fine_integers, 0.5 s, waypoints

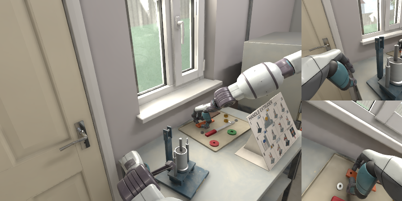R 686 -674 16, 9 3 -100, 75 -65 5, 11, tips 24 36 133, 26 79 135, 9 55 79. L 834 -164 116, 0 -48 -88, -79 54 -30, 20, tips 22 -38 153, 30 -78 154, 6 -78 155. Base. Camera 575 329 663, 34 -84 -42, -94 -33 -9
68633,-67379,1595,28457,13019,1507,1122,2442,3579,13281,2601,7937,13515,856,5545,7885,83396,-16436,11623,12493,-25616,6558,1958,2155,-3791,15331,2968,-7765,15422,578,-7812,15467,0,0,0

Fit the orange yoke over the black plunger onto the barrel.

68725,-66473,8108,28455,13023,1499,0,2707,5730,12305,3006,5836,12380,859,5480,7931,83344,-16413,11609,12495,-25614,6561,1958,2160,-3765,15269,2966,-7843,15447,500,-7845,15433,-3,-7,0
